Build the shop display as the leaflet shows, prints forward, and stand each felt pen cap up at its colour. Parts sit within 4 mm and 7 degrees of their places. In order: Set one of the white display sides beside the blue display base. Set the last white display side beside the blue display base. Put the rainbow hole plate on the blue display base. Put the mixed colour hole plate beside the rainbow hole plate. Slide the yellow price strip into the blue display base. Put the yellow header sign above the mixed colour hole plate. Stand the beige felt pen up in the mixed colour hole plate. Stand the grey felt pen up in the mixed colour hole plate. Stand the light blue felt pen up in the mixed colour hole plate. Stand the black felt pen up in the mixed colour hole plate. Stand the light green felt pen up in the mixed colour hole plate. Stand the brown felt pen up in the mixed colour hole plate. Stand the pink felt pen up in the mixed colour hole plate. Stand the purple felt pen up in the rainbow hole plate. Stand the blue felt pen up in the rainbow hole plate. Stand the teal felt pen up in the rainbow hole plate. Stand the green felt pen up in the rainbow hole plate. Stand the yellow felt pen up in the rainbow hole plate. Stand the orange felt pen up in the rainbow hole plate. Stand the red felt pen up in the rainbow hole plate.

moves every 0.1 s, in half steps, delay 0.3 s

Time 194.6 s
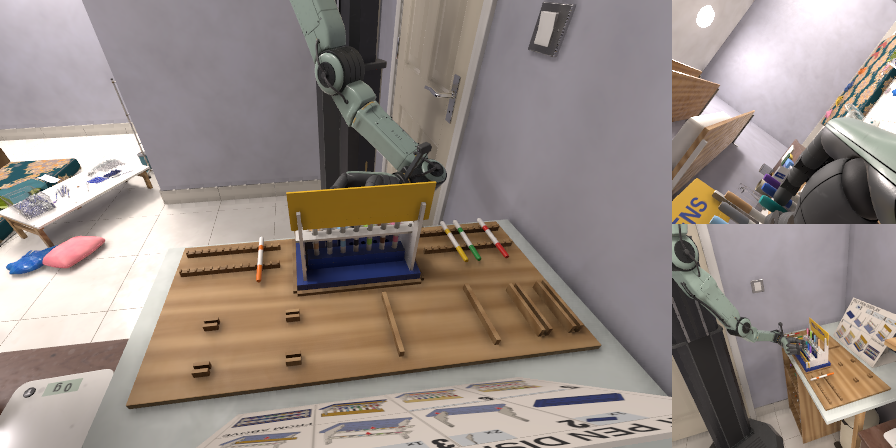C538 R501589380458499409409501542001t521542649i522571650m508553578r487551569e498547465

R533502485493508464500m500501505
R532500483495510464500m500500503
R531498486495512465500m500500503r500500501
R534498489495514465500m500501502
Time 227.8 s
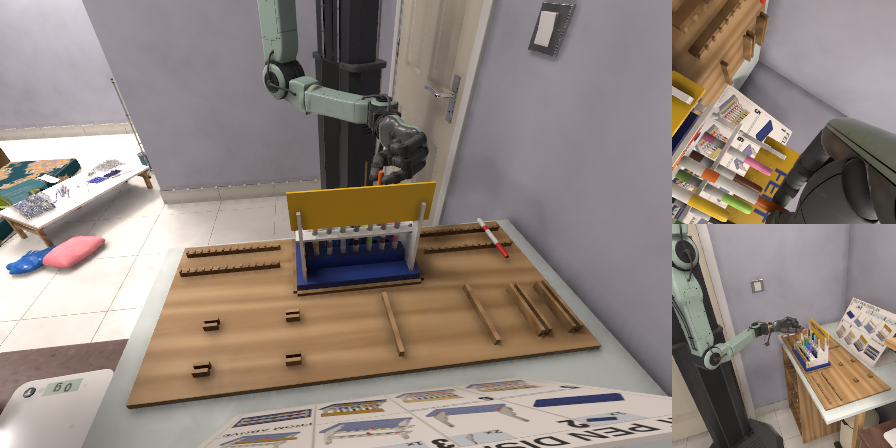C538 R519573380444507418582491443000t520543648i522568650m508554578r487550570e458558497

R500556500
R501548502t501505499i500496499r500501500
R499536503t500502500i500499500
R498522501t500499500i500501500r500499500
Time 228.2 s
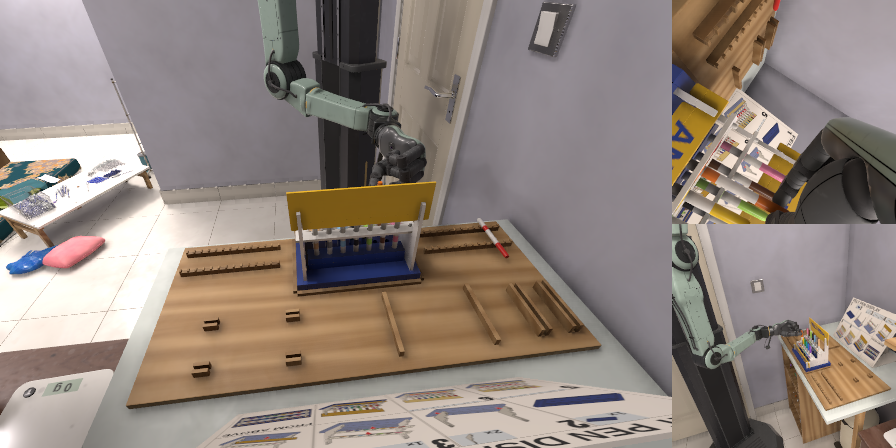C538 R519581380443507418581491442000t520543648i522568650m508554578r487550570e460558495

R500510500r500499500
Rt500499500i500501500
Rt500499500i500501500
hold
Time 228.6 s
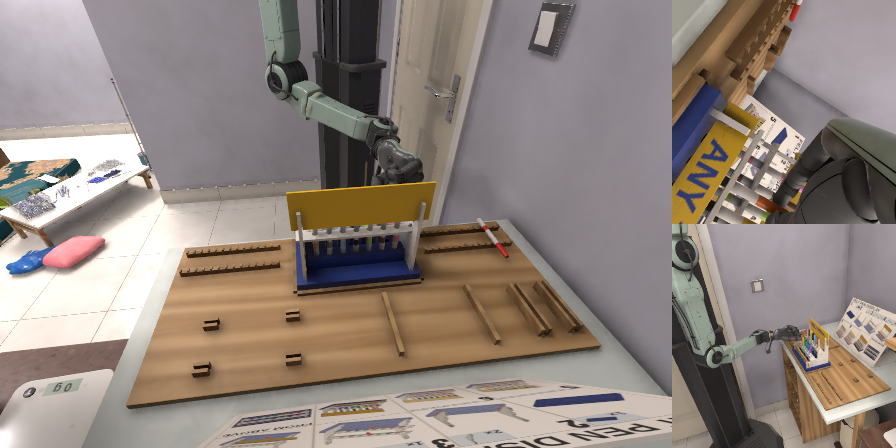C538 R518587380443507418581491442001t520542649i522569650m508554578r487550570e461558495

hold
R508496510502498499500i499501500m500500502r500500502
R522492524504498499500i499502500m500499506r500499505
R532494518510494498500m500500505r500499507
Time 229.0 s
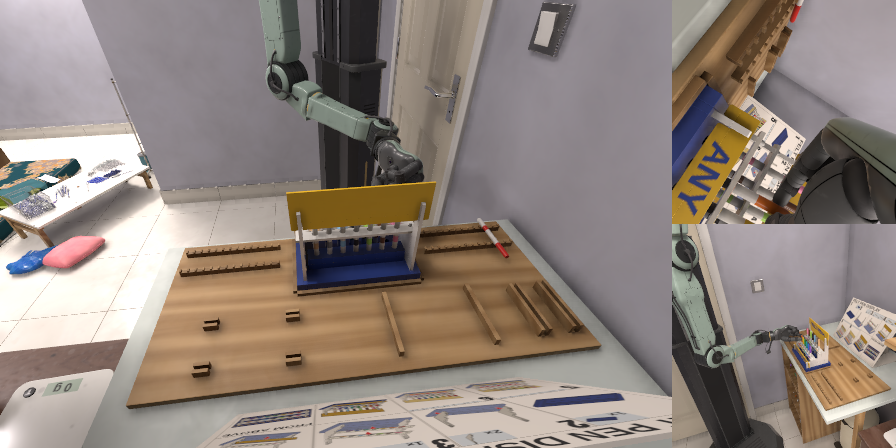C538 R519587380443507418581491442002t519541649i522570650m508554578r487550570e461558495

R538500498516486498500m500499507r500499507
R543504479522480496500m500499506
R549504472527478492500r500500503
R558506478529480491500m500500503
